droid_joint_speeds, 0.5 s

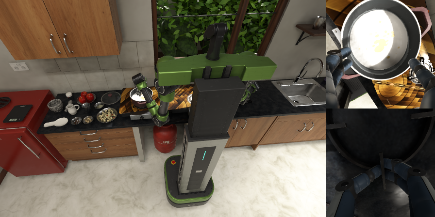R joints 48 32 50 40 -90 79, 503 -591 786, 0 0 -100, -64 -77 0, 0, tips 0 -4 142, 12 8 146, -12 11 144. L joints 36 4 135 39 -99 130, 463 399 1051, 27 13 -95, 84 -51 17, 100, tips 0 59 145, 12 -58 147, -12 -58 147. Torso joints 648. Base. Camera -712 315 1982, 70 -6 -71, -10 -100 -1

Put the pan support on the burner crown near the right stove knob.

[-0.15, -0.30, 1.08, 0.09, -0.50, 0.63, 1.00, 0.000, -0.002, 0.002, 0.000, -0.002, -0.001, 0.000, 0.000, 0.000, 0.00, 0.00, 0.00, 0.00, 0.00, 0.00, 0.21, 0.000, 0.000, 0.000, 0.000, 0.000, 0.000, 0.000, 0.000, 0.000, 0.000, 0.000, 0.000, 0.000]
